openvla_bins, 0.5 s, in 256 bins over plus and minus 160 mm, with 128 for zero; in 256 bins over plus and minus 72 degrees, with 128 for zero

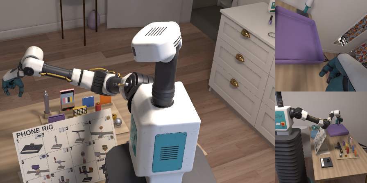R -547 9 1838, -5 81 58, -99 -13 11, 24, tips 15 19 124, 15 74 126, 6 43 75, -10 40 67, -22 39 60. Base. Camera 1373, 5 -81 -58

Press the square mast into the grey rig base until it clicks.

151 118 169 126 153 147 66 128 128 128 128 128 128 128 128 128 128 128 128 128 128 128 128 128 128
